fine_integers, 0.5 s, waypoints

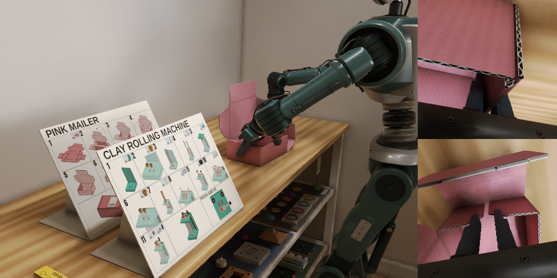R 445 -127 76, 2 0 -100, -99 13 -2, 21. L 488 81 37, 53 -7 -85, 13 99 0, 11. Base. Camera -159 1498 570, 46 -84 -30, -87 -49 2
44456,-12688,7649,-20633,23462,-277,2093,48822,8062,3674,1733,25761,-467,1065,0,0,0

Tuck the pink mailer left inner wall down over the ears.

44203,-12681,6874,-20716,23531,-172,2150,49079,8209,2916,1644,25885,-358,655,16,7,0
